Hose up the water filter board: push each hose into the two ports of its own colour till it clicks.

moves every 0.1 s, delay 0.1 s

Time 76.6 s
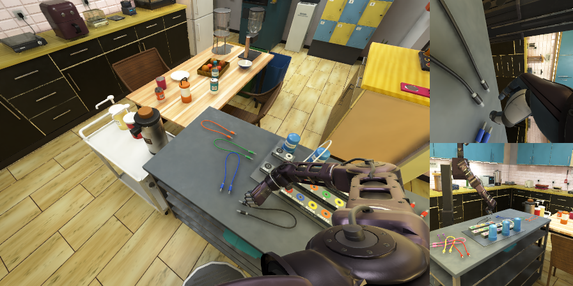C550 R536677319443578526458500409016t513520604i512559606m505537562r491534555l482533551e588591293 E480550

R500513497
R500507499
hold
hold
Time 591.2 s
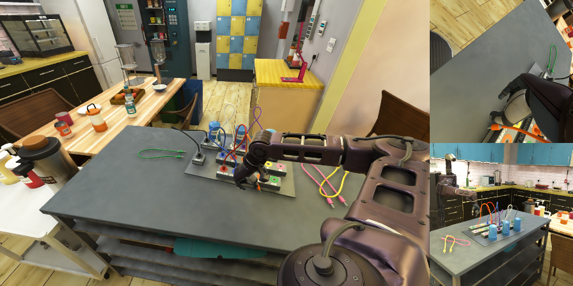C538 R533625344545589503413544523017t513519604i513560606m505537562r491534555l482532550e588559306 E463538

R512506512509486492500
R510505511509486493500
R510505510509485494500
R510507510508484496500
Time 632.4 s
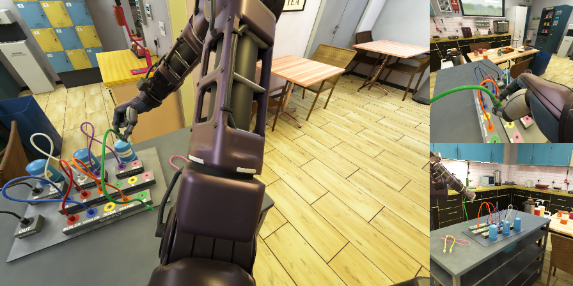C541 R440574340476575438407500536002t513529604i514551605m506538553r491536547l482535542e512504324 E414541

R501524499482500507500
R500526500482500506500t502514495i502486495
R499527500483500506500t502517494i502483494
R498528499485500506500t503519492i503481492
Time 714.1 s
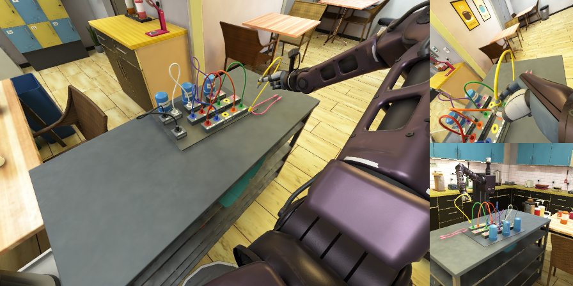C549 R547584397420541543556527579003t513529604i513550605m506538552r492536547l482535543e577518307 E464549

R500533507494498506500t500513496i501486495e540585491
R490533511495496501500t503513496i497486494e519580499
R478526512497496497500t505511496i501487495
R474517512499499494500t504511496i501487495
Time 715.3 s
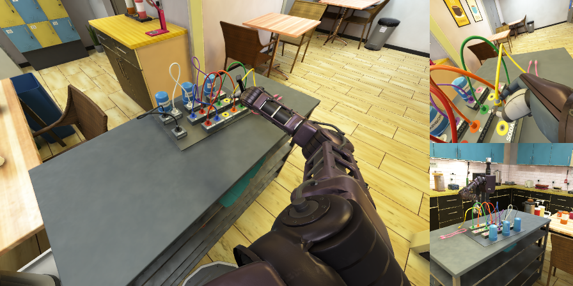C549 R521613413440555558574510567002t514529604i513550605m506538552r492536547l482535543e567588316 E464549

R487529502509509495500t502524490i505477489
R492527501506506497500t501521491i504479490
R496521500t500518493i502481492
R499514499502500499500t500511496i502488496
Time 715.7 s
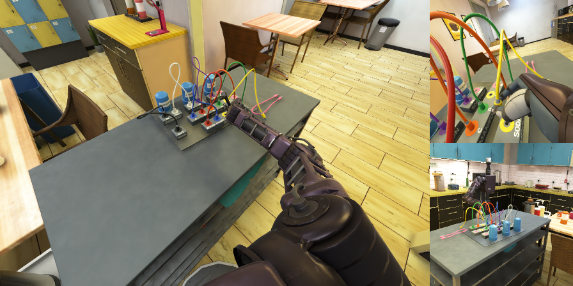C549 R517623415449553568580501560002t514529604i513550605m506538552r492536547l482535543e559597315 E464549

R500506498
Ri497487495
Rt503511497i500487495
hold
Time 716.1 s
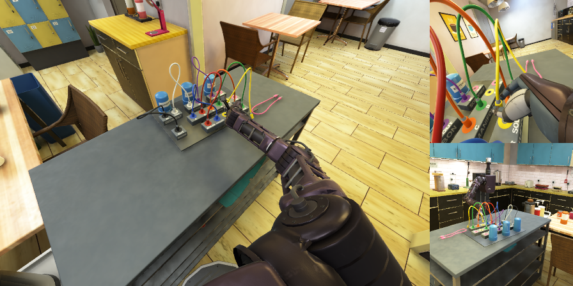C549 R517625415449552568580500560002t513529604i514550605m506538552r492536547l482535543e557599314 E464549

hold
hold
hold
hold
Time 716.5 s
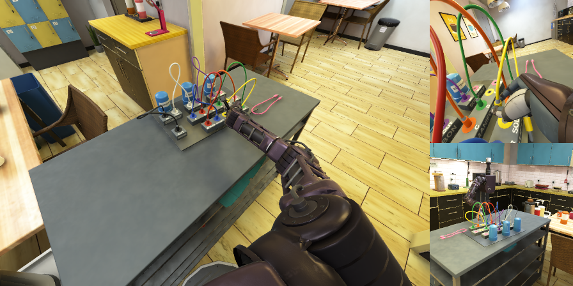C549 R517625415449552568580500560003t515528604i513550605m506538552r492536547l482535543e557599314 E464549

hold
hold
hold
Rt499512496i502488496
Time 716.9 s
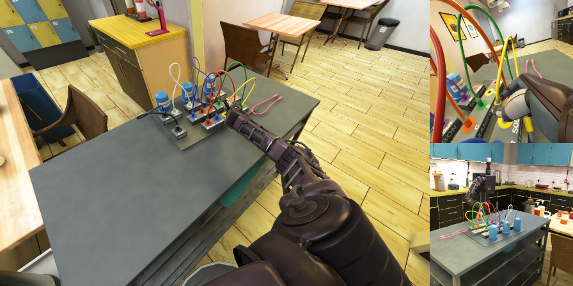C549 R517625415448552568580500560003t515528604i513550605m506538552r492536547l482535543e557599314 E464549

hold
R500500499499500499500
R500502498499501497500
R500503497499501495500
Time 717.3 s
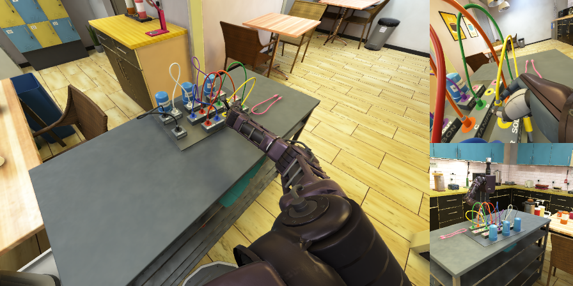C549 R517626415449553568580499560003t514529604i513550605m506538552r492536547l482535543e557599314 E464549

R500504497498500493500
R500503497498500492500
R500503498498501493500
R499502499499500495500
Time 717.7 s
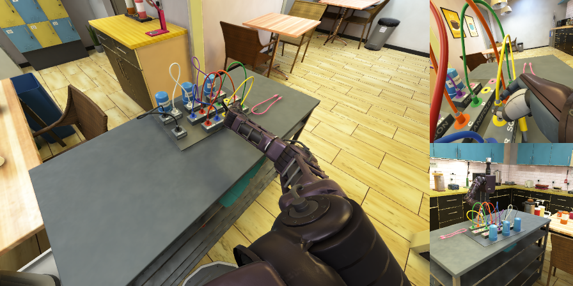C549 R517628414455560566580493560003t514529604i513550605m506538552r492536547l482535543e556599314 E464549

R499502499500500497500
R499502499
R499503499
R498503499499500498500
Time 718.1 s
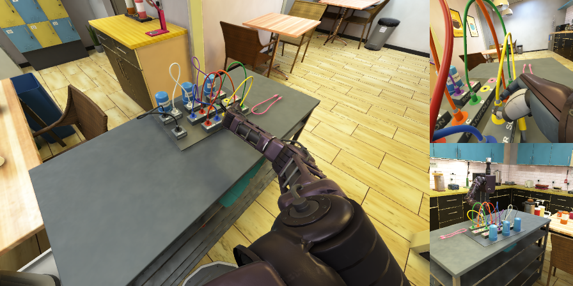C549 R517629414458562566580490560003t514529604i513550605m506538552r492536547l482535543e554599315 E464549

R497502499498501493500
R496502499498501491500
Rt499513495i502486494
R499501500499500498500t500516494i503483493
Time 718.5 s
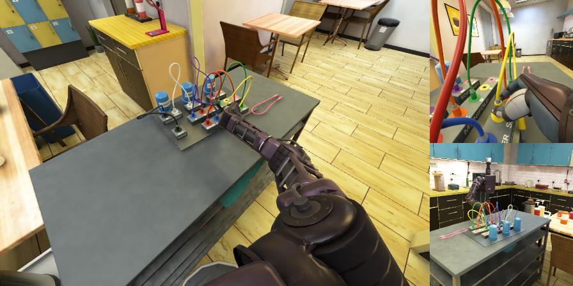C549 R516630414464567565579485559003t514529604i513550605m506538552r492536547l482535543e552599316 E464549

Rt500518493i504480492
R500501499t500521491i504478490
Rt501523489i505476488
Rt502527487i506472485
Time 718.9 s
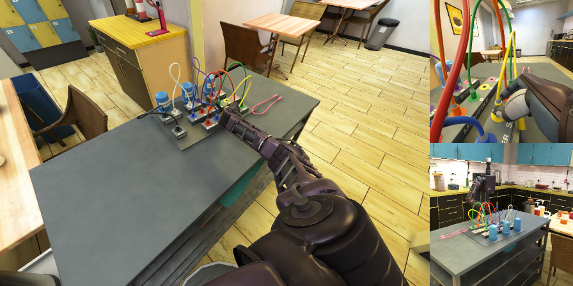C549 R516630414464567565579485559002t514529604i513550605m506538552r492536547l482535543e552599316 E464549

Rt502528486i506471484
R500502499499500499500t501527486
R500504498
R499507498
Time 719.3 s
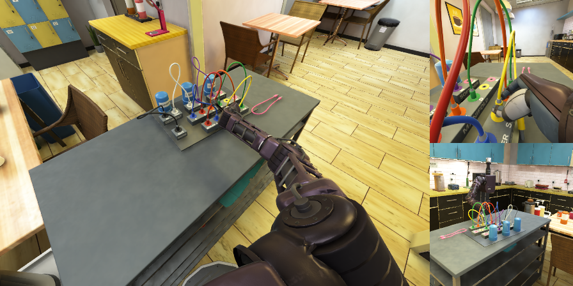C549 R517631414465568564579485560001t514531603i513550605m506538552r492536547l482535543e552599316 E464549

R499509498
R499510498
R499510498
R499511497
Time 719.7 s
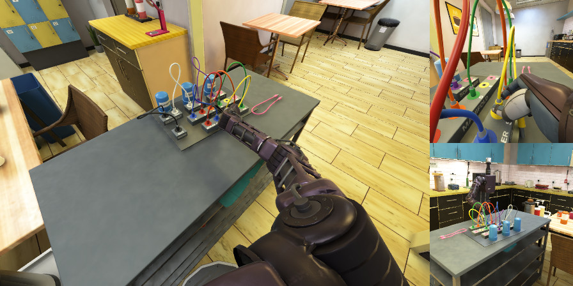C549 R516632414465568565579484559000t515531603i513550605m506538552r492536547l482535543e551599316 E464549

R499513497
R499514497t499525487i506470483
R499513497t501526487
hold
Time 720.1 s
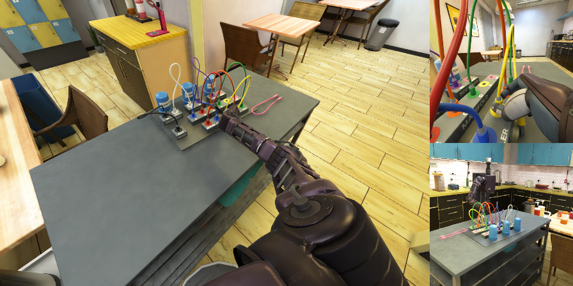C548 R516633414465567565579484559000t517533603i514551606m506538552r492536547l482535543e550600316 E464549

hold
hold
hold
hold
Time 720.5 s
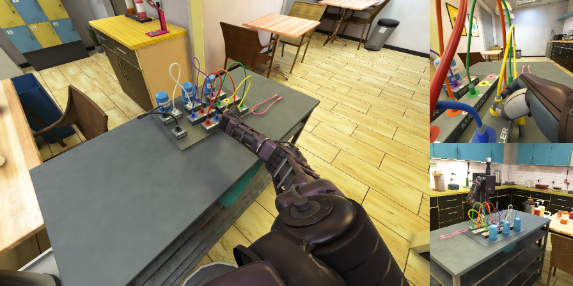C549 R516634414465567565579484559000t519534602i514552606m506538552r492536547l482535543e550600316 E464549

hold
R499505498499500500500t497522489i505470484e502498501
R499500498500500500500t498516493i504477490
R499500498t499506498i501492498
R499500498t501499500i500501500
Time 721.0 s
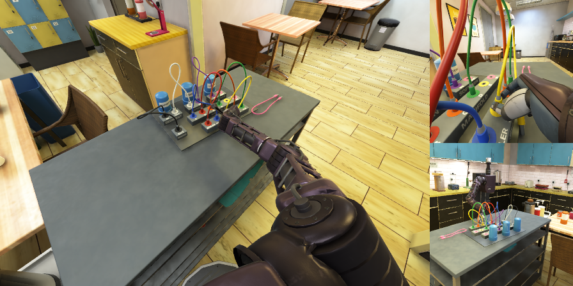C549 R516633414465567565579483559000t519533603i513552606m506538552r492536547l482535543e551599316 E464549

Rt501497500i501503500
Rt500495500i500504500
Rt500496500
hold
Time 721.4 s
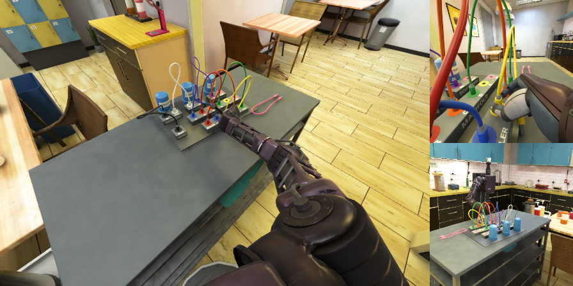C549 R516634413465567565579484559004t519530603i513556606m506538552r492536547l482535543e551600316 E464549

Rt498497501m500499503r500500501l500499501
R500498499t496496501i500499499m500499505r500500503l500498504
R501495500496500503500t495496501r500499503l500499503
R501491500492500505500t496497501m500500505r500498506l501498504
